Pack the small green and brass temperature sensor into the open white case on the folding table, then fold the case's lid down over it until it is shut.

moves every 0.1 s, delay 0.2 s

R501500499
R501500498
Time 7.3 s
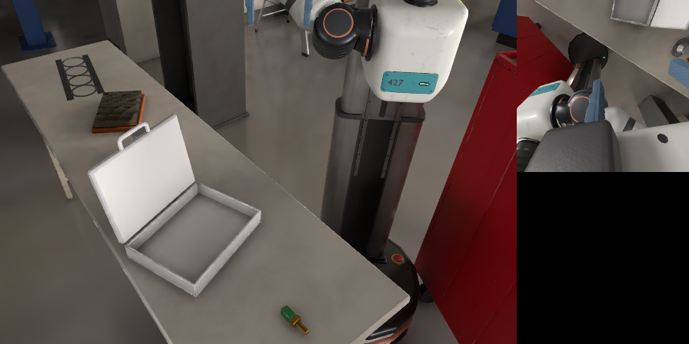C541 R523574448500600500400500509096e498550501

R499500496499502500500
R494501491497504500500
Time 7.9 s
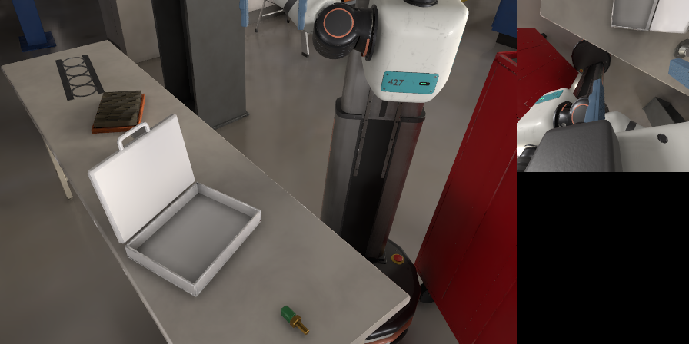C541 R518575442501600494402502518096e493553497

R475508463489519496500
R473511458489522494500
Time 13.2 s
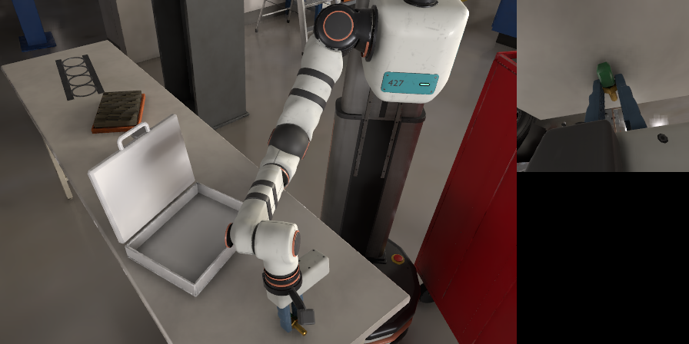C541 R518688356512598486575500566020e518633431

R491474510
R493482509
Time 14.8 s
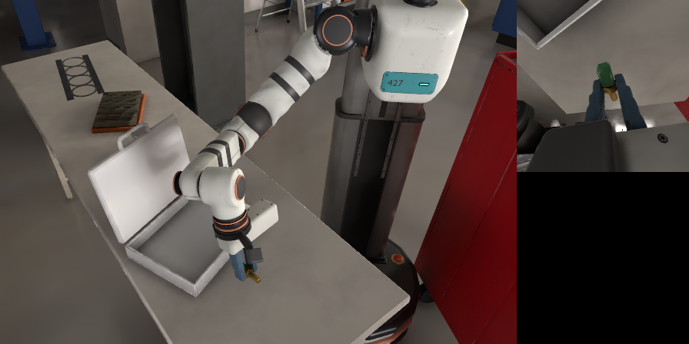C541 R491675378514598487566500575020e494627452

R466503538501493500500
R468510536500493500500
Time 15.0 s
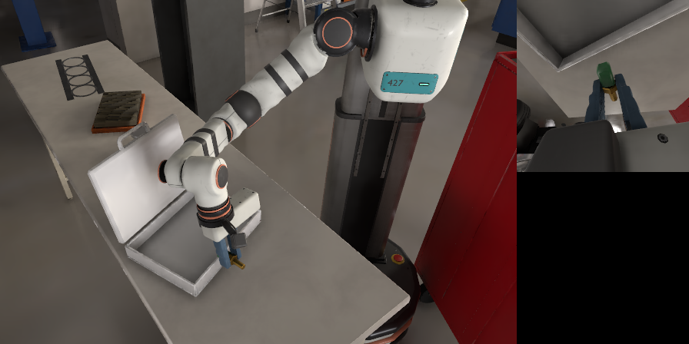C541 R483675386515598488561501579020e489622459

R472516532500494500500
R482520521501496501500
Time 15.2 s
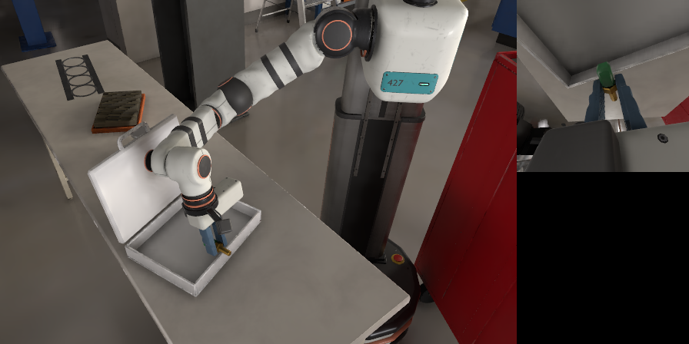C541 R475676394516598489556501583020e486618465

R492522510501498501500
R499519503
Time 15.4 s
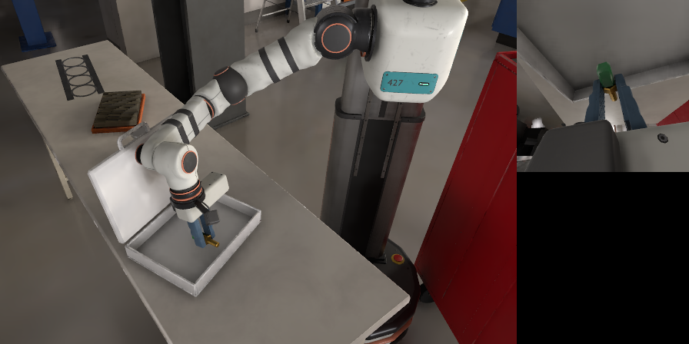C541 R469681401517598489553501585020e485617467

R501513500
R501507500
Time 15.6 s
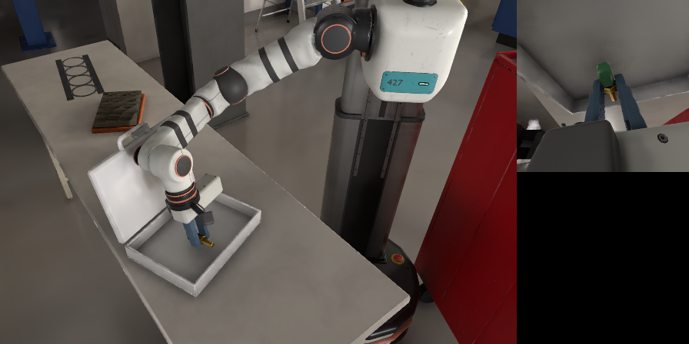C541 R468686402517598490552500586020e486619467

R501504500500500500520
hold
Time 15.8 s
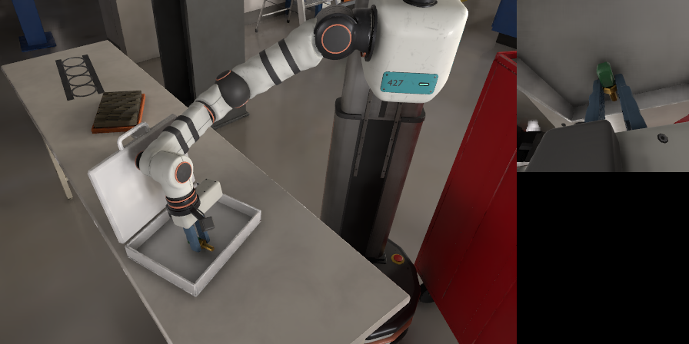C541 R468688402516598490552500586020e487621466

hold
hold
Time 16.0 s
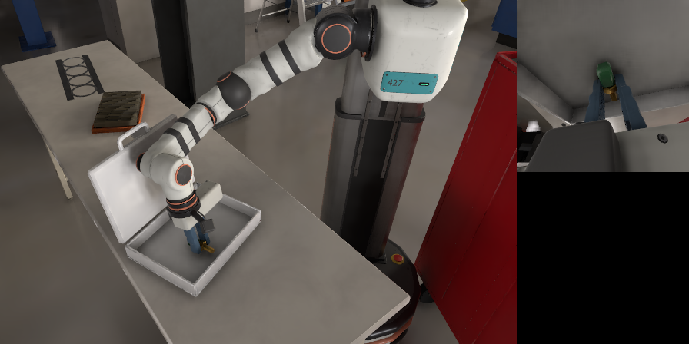C541 R468689402516598490552500586021e487621466

hold
hold
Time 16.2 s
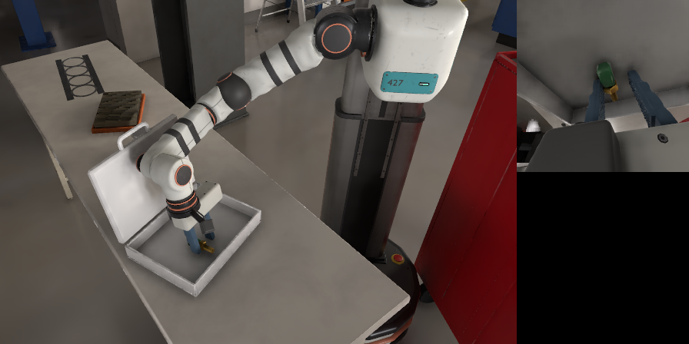C541 R468689402516598490552500586040e487621466

R501497501
R501492501e500492501
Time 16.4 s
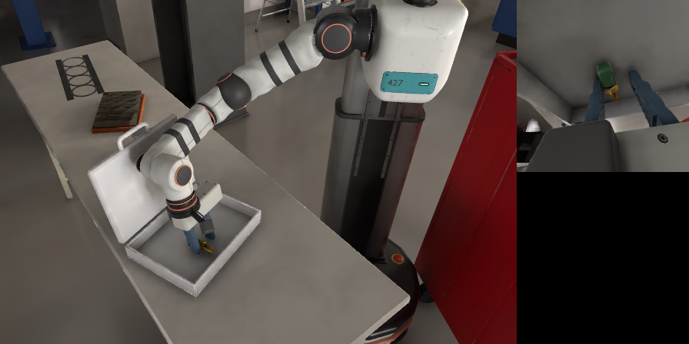C541 R468689402516598490552500586040e487621466

R501484500e500484500
R501477500e499479500
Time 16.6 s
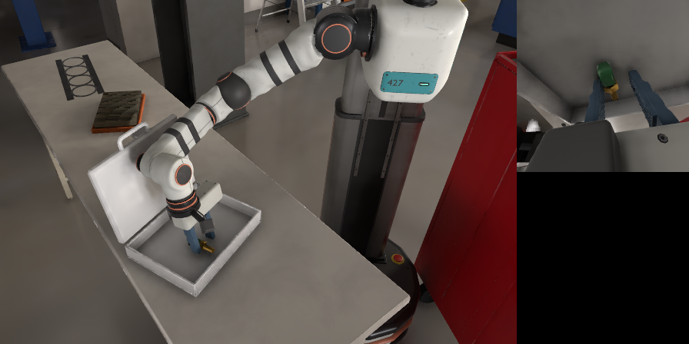C541 R468687402516598490552500586040e487619466

R501474500e498477501
R501477500e499478501
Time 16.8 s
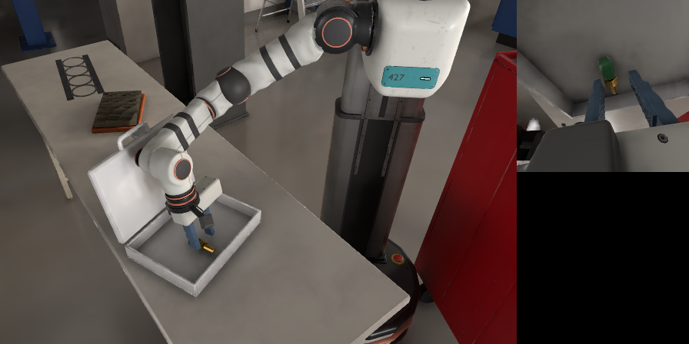C541 R468682402516598490552500586040e487615466

R501480500e500480500
R501480500e500481500
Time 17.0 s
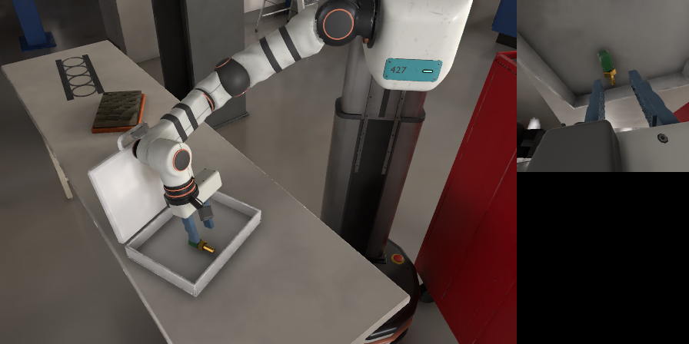C541 R468677402516598490552500586040e486610466

R502484500e501483499
R502491500e503489498
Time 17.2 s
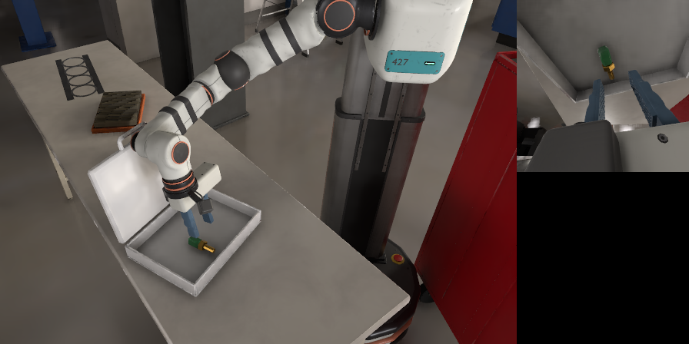C541 R468673402516598490552500586040e486606466

hold
hold
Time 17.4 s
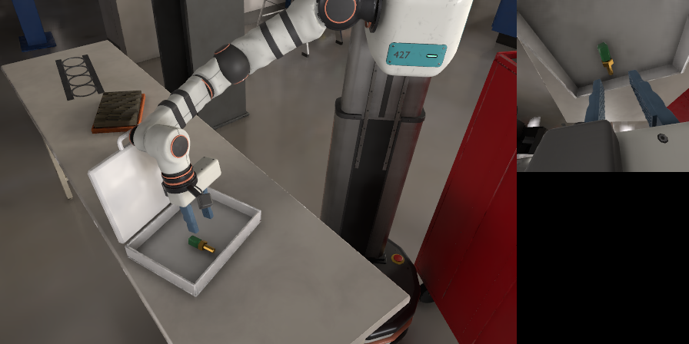C541 R468671402516598490552500586040e487603466

hold
hold
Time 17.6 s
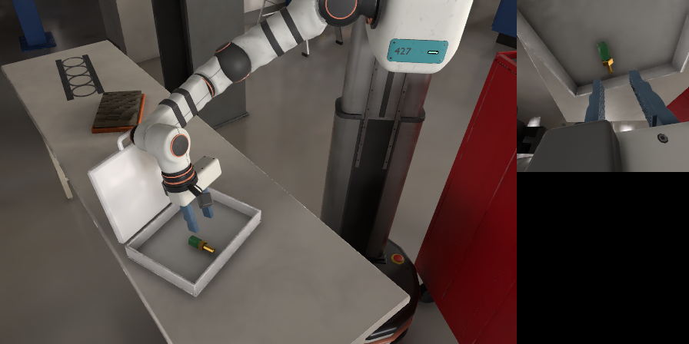C541 R468671402516598490552500586040e487603466

R498487502
R495474504500500501500
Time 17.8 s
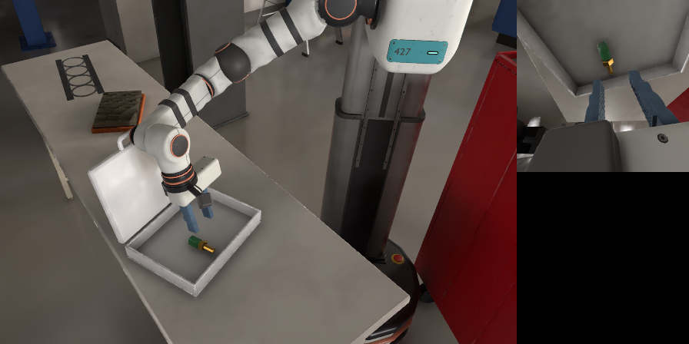C541 R468671402516598490552500586040e487603466

R488463510503500503500
R481456515506500505490
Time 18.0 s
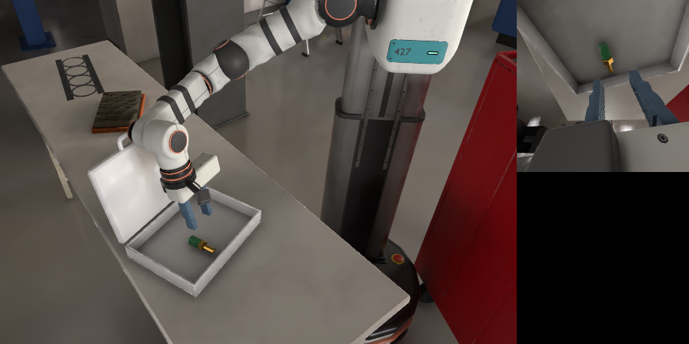C541 R467665403516598490552501586040e485599468

R477453518508500506500
R474454521509500507477
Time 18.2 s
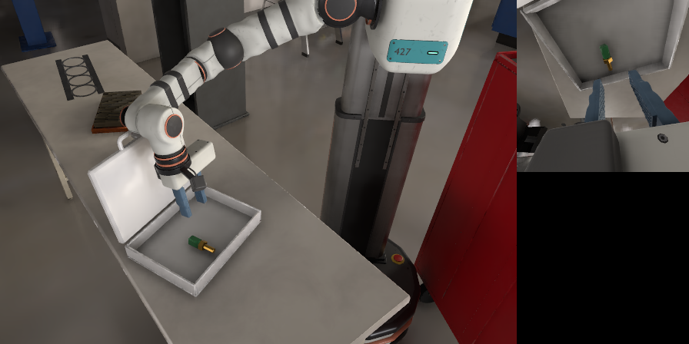C541 R462656406512599494552499586040e481592469

R471456523510500508500
R469458525511500508489
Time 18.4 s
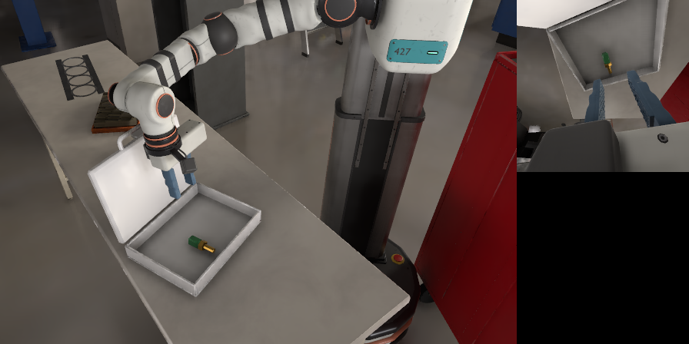C541 R456646410506600501552496585018e479584470

R466460527511500509500
R464463528511500509495
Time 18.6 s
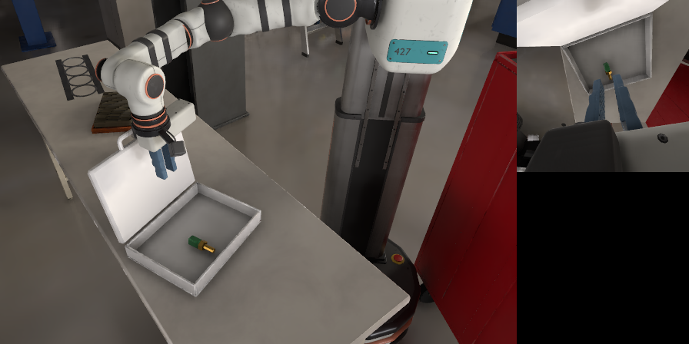C541 R449637415501600508552493585004e478578470

R461469530510500509500
R461477530509500508500
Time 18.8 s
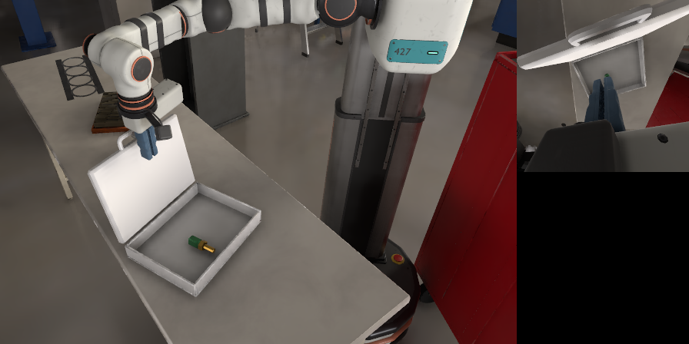C541 R441628421494599516552490585000e478575469

R468490525508500506500
R478501517506500504500
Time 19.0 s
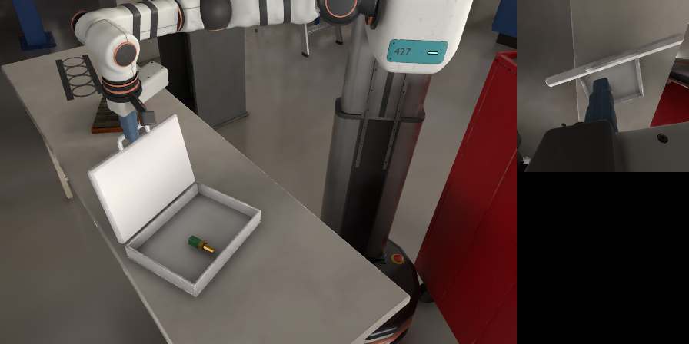C541 R432623427488597522553487584000e478574468

R489503509
hold
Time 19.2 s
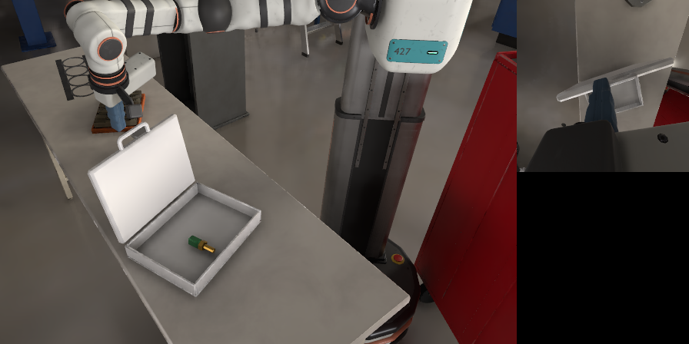C541 R427623431486596526553485583000e478576466

hold
hold
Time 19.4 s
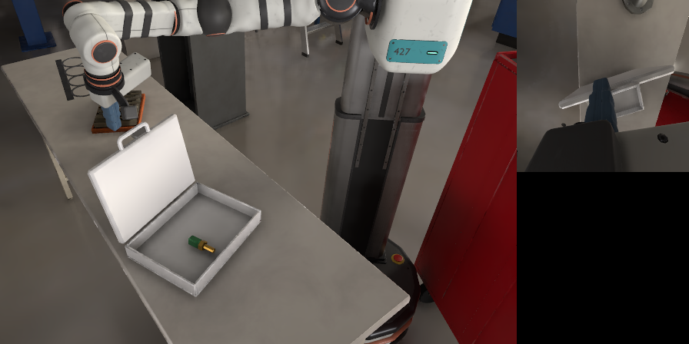C541 R425623431486595526553485583000e478576466

hold
hold
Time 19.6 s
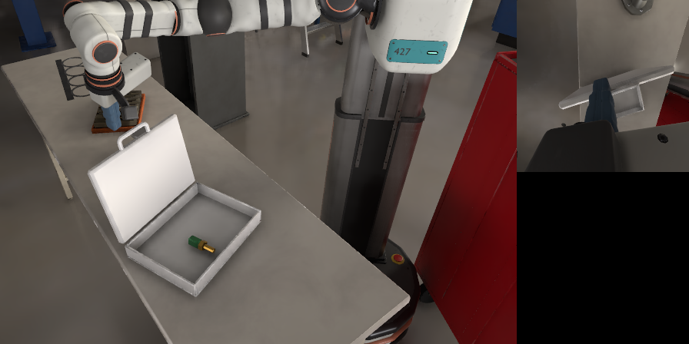C541 R426623431485595527553485583000e478576466

R502501500
R503501500
hold
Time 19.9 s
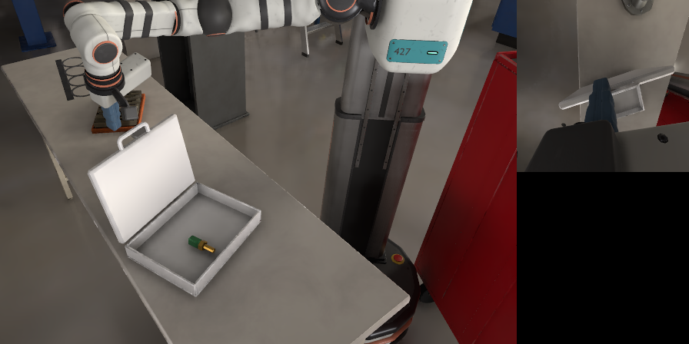C541 R425624431485595527553485583000e478576466

hold
R500509504
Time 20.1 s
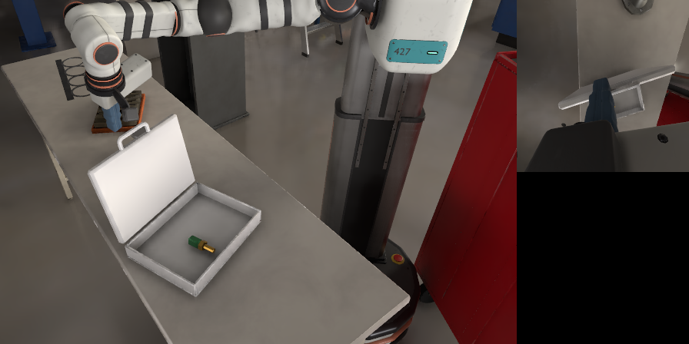C541 R426624431485595527553485583000e478576466

R499520507
R501526506
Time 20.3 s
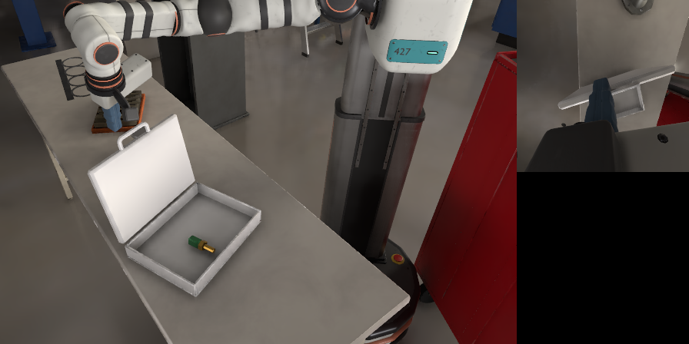C541 R426626432485595527553485583000e478577467

R505525503
R517515494
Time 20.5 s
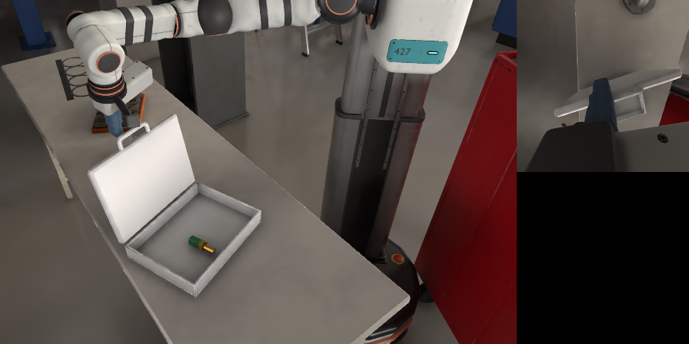C541 R425631433485595527553485583000e478577468

R529504485499500499500
R537502479498500498500
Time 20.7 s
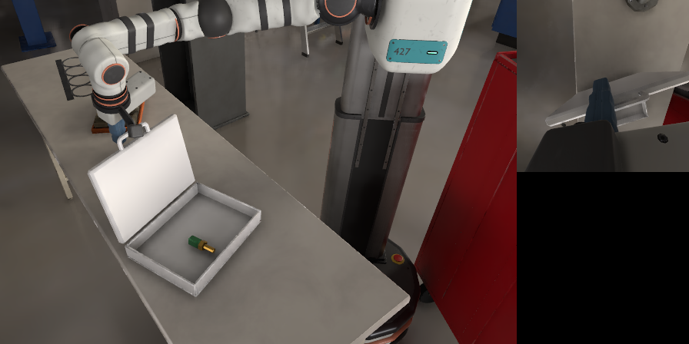C541 R428636432485595527553485583000e478578469

R542505476497500498500
R543506475497500497500
